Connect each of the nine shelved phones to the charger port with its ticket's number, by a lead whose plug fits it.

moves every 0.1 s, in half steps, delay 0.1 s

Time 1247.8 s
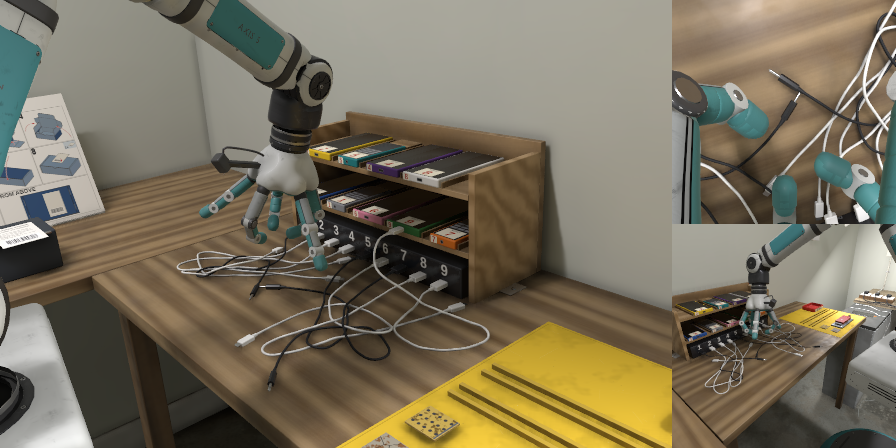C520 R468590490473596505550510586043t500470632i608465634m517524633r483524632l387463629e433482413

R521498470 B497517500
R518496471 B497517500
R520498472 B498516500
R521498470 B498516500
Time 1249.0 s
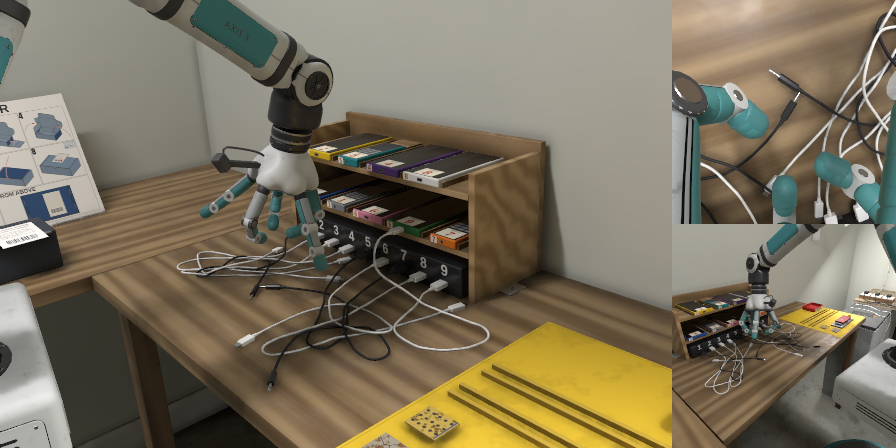C520 R468590490473596505550510586043t500470632i608465634m517524633r483524632l387463629e423480424

R518498476 B498514500
R517498477 B498513500
R514498478 B498513500
R514498478 B498512500
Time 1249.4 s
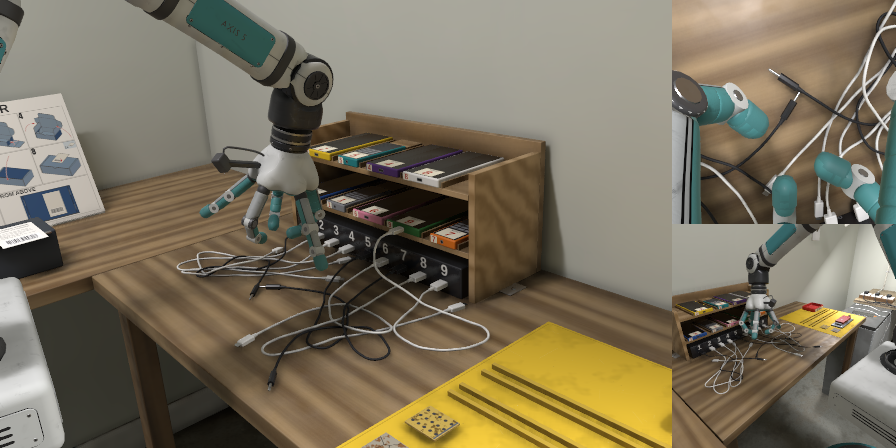C520 R468590490473596505550510586043t500470632i608465634m517524633r483524632l387463629e420480427

R513498480 B498512500
R513498480 B498511500
R513498480 B498511500
R513498480 B499510500
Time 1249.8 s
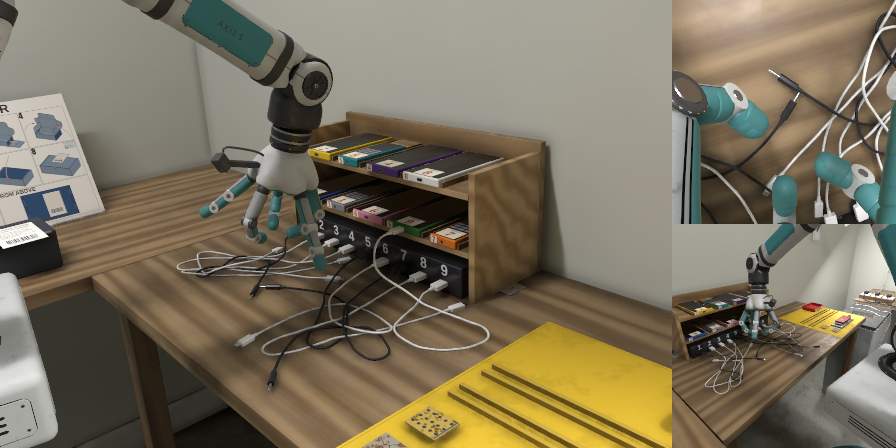C520 R468590490473596505550510586043t500470632i608465634m517524633r483524632l387463629e418480429

R511498481 B499510500
R511498484 B499510500
R509498484 B498509500
R509498484 B498508500
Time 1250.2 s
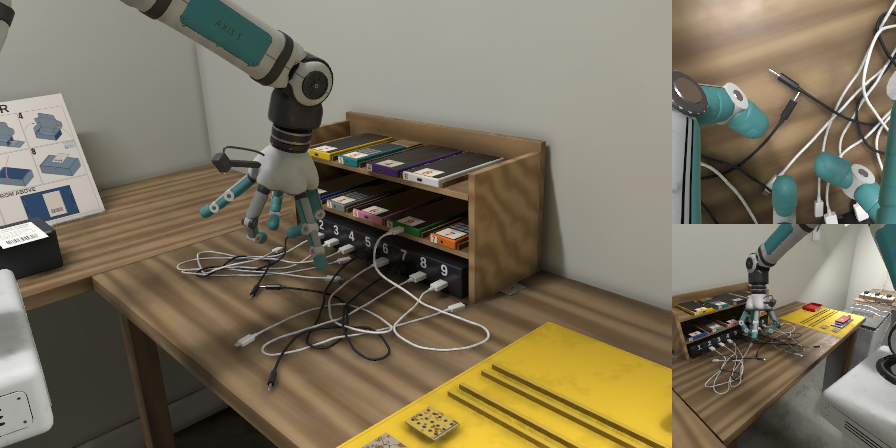C520 R468590490473596505550510586043t500470632i608465634m517524633r483524632l387463629e416480431

R509498484 B499507500
R510498487 B499507500
R509500489 B499507500
R507498488 B499506500
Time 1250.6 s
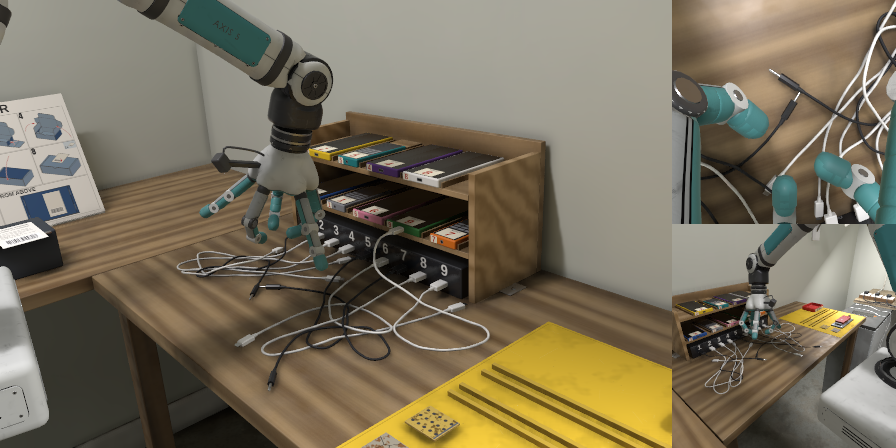C520 R468590490473596505550510586043t500470632i608465634m517524633r483524632l387463629e415480433

R506498490 B499505500
R506498490 B499505500
R505498491 B500504500
R502498492 B500504500
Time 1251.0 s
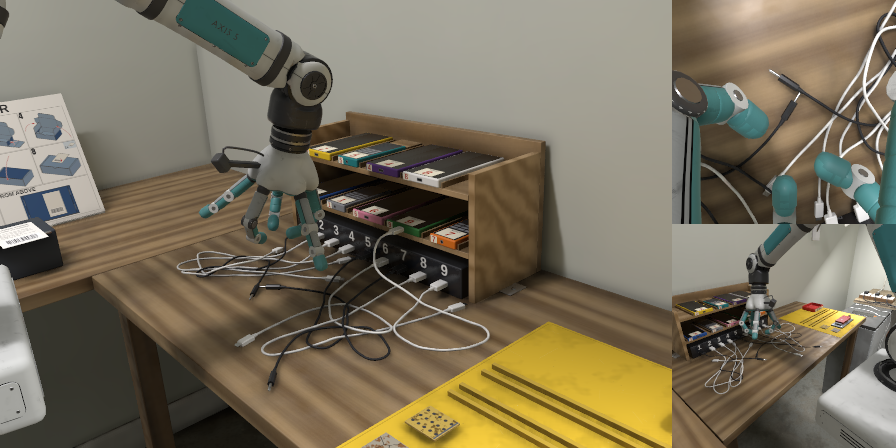C520 R468590490473596505550510586043t500470632i608465634m517524633r483524632l387463629e414480434

R504498493
R501498494 B499502500
hold
R500498496 B500501500
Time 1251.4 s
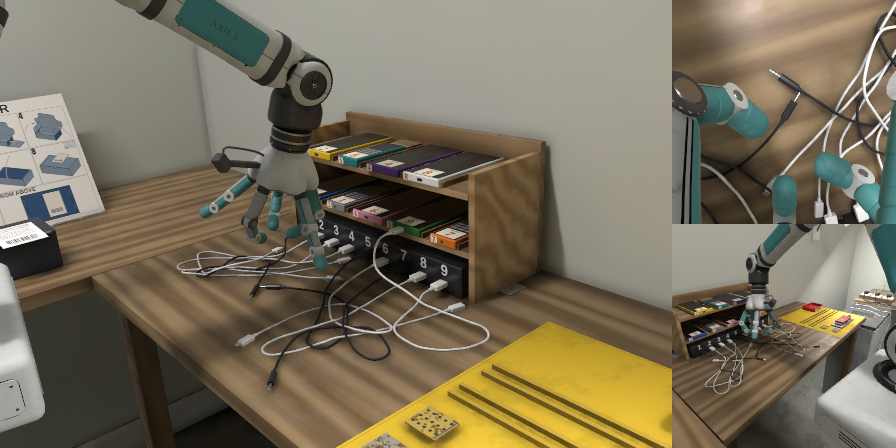C520 R468590490473596505550510586043t500470632i608465634m517524633r483524632l387463629e413480435

hold
hold
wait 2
Ri498501501r504494503l500500499
Ri493502505l512504510
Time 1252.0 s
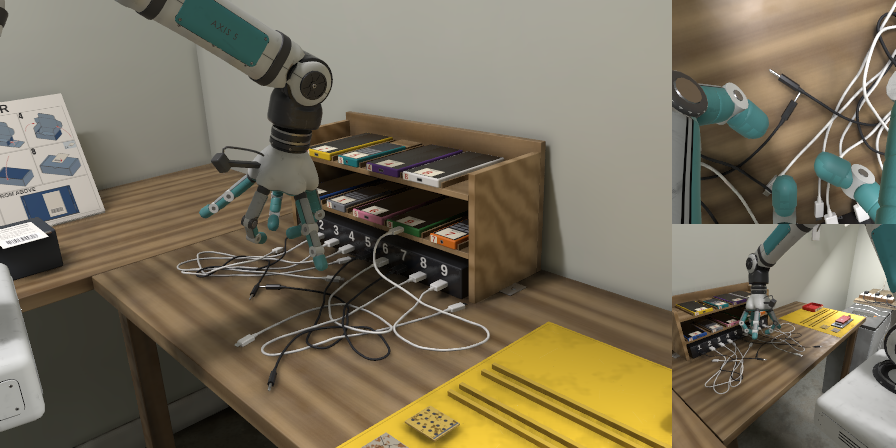C520 R468590490473596505550510586043t500470632i607465634m517524633r483524632l387463629e413480435

Ri488504509r503495503l513504510
Ri478507513r500500504l519506514
Ri478507511r498502505l522507512
Ri477507510r497503505l523508511
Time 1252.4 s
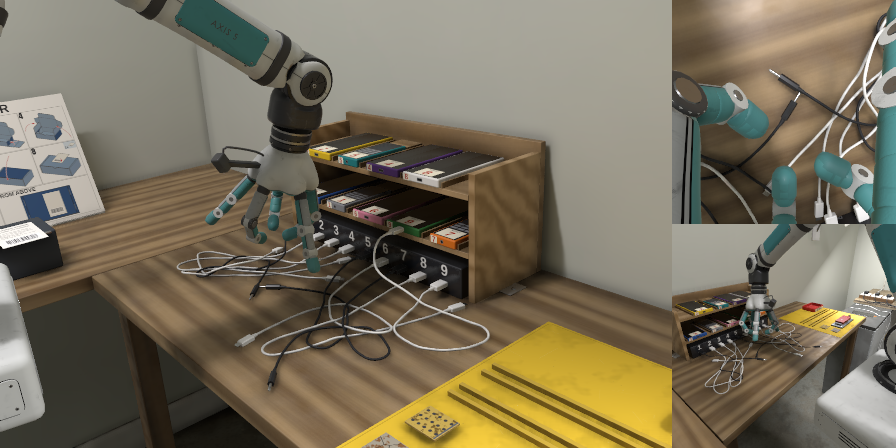C520 R468590490473596505550510586040t500470632i594470644m517524633r486520637l403468642e413480435

Ri476508507r497504505l523508509
Ri476508505r497504505l522507506
Ri475508504r497505505
Ri475508501l511503501
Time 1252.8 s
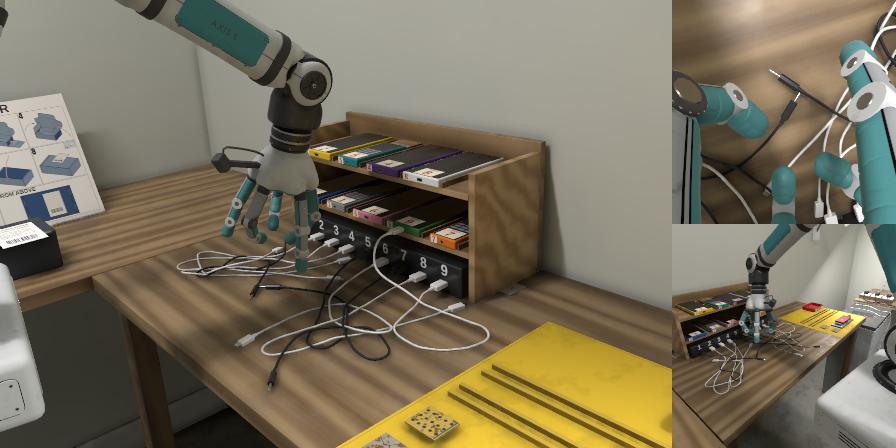C520 R468590490473596505550510586044t500470632i564479655m517524633r482524643l430477654e413480435

Ri475508499l509503500
Ri475508497l509503500
Ri476508495l509503499
R498500499500492500500i477508493l508503499
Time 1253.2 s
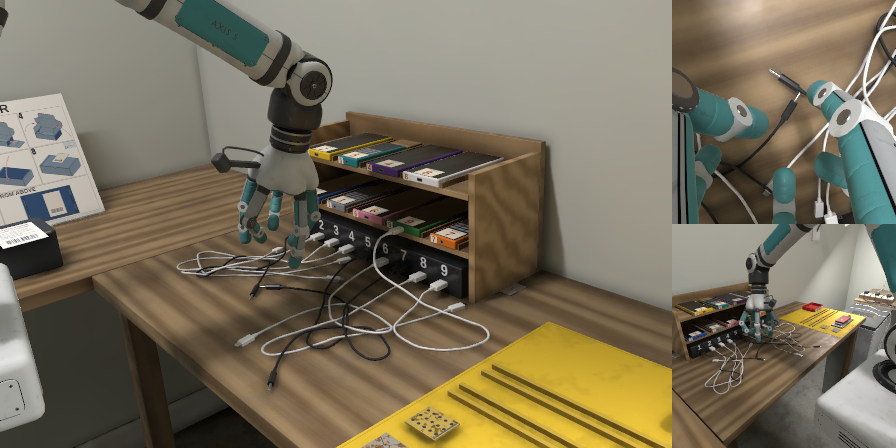C520 R468590490473596505550510586046t500470632i535489656m517524633r480528646l444481655e413480435

R497504501501484503500i477507491l507503498
R495506502500476504500i478507489l507503498
R494508503498470503500i479507487l507502498
R491510504498466503500i480506486l507502497
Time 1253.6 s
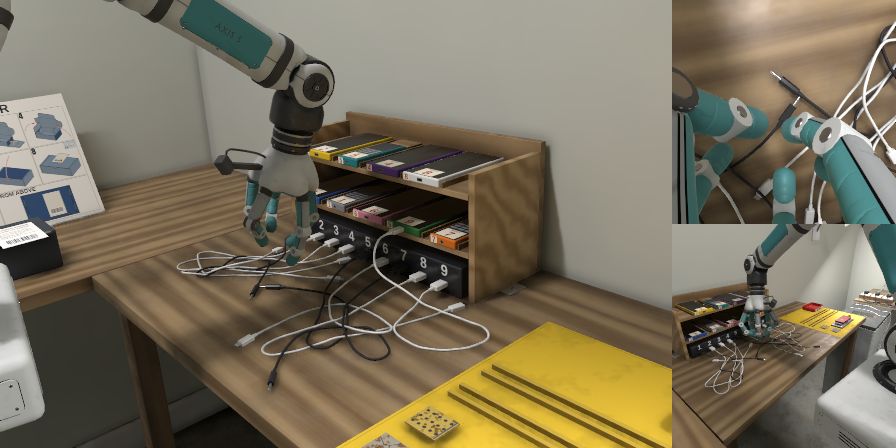C520 R467591491470596500537511592046t500470632i504499645m517524633r480528647l454486653e415482438

R491510504500466504500i484505486l507502497
R494508503500466504500i489503488l507502497
R494508503498468503500i494502491l507502496
R491510504498468503500i496502492
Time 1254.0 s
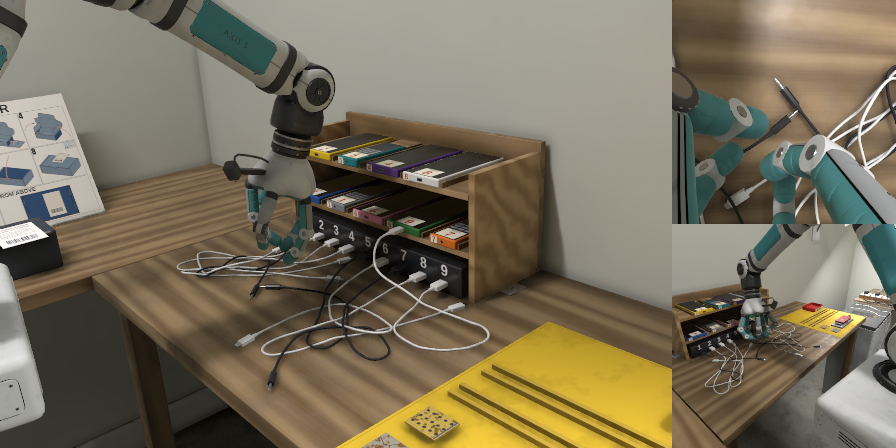C520 R466594492469595493515513598046t500470632i486504630m517524633r480528647l462488650e417484441

R491510504498466503500i497501492
R493508505498466503500i497501492
R493508505498466503500i497501492
R491510504498466503500i498501492
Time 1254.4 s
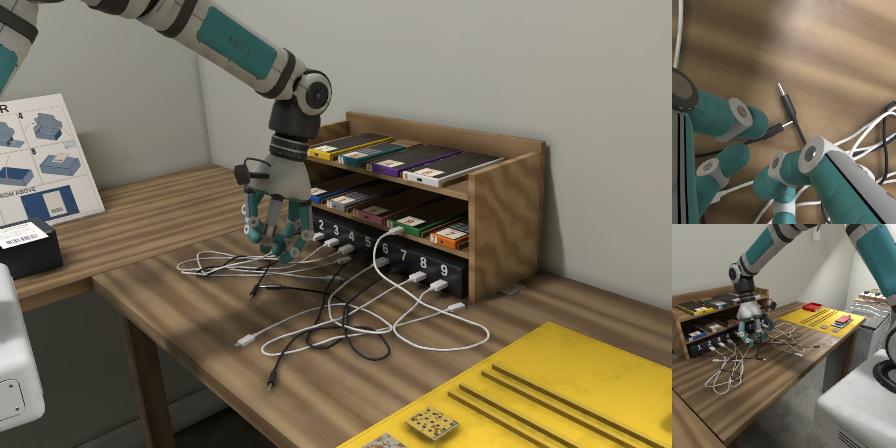C520 R464596493469594483489514598046t500470632i482506620m517524633r480528647l467489647e418486445

R491510504497466501500i498501492
R491510504497468501500i499500492
R493508505496468503500i499500492
R493508505496466503500i500500492
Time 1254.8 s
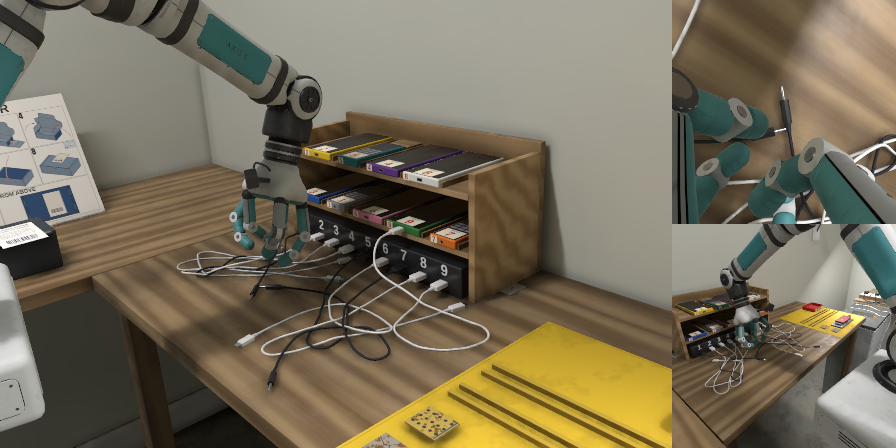C520 R463599494473593473464516592046t500470632i479507610m517524633r480528647l467489647e417488449

R491510504496466503500i500500492
R491510504497468501500i500500492
R491510504497468501500i501500493
R491508504497466501500i501500493
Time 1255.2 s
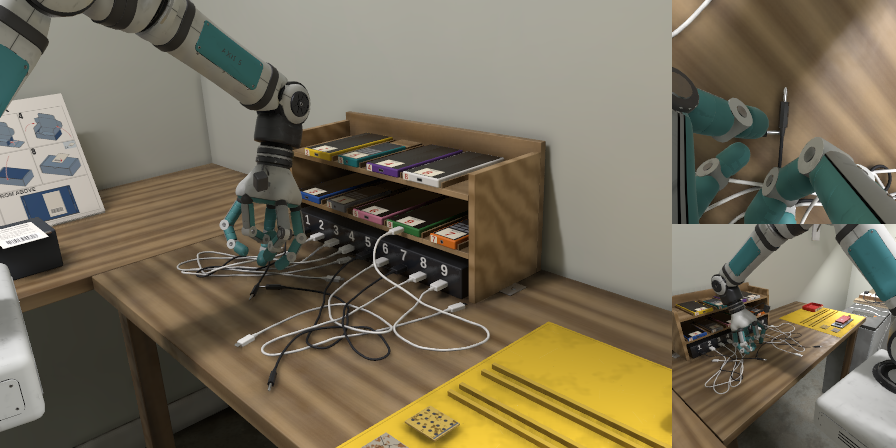C520 R461601495479591465442518579046t500470632i479507600m517524633r480528647l467489647e416490453

R491508504496466500500
R491508504496466500500
R491510504496468500500
R492508502497474501500
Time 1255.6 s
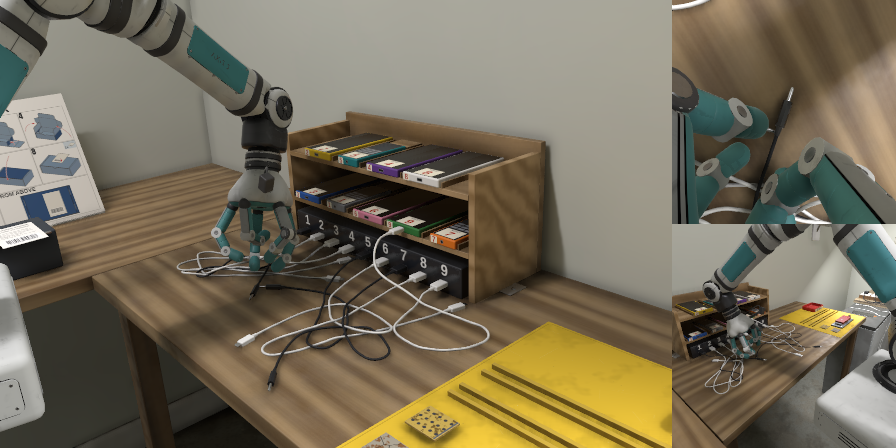C520 R459603497491590457421520558046t500470632i480507593m517524633r480528647l467489647e413491457

R494504499497482501500
R497500498500490500500
hold
hold
